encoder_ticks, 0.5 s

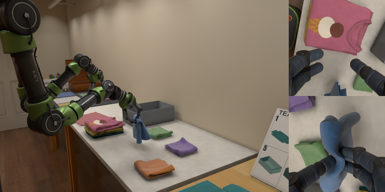R joints -28 5 102 -37 -55 -137, 593 -36 152, 40 0 -92, -91 12 -39, 3, tips 0 -9 141, 12 11 144, -12 11 144. L joints -1 -1 133 -11 -85 -167, 493 237 248, 13 0 -99, 95 27 13, 40, tips 0 29 145, 12 -28 147, -12 -28 147. Torso joints 694. Base. Camera 64 -1133 538, 46 86 -21, 88 -47 -3
1725,2102,3213,1623,1427,494,3,0,-9,141,12,11,144,-12,11,144,2040,2040,3556,1928,1078,151,40,0,29,145,12,-28,147,-12,-28,147,694,0,0,2048

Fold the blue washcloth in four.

1732,2068,3165,1506,1618,563,0,0,13,129,12,-8,135,-12,-9,134,2040,2040,3556,1928,1078,151,39,0,29,145,12,-28,147,-12,-28,147,694,0,0,2048
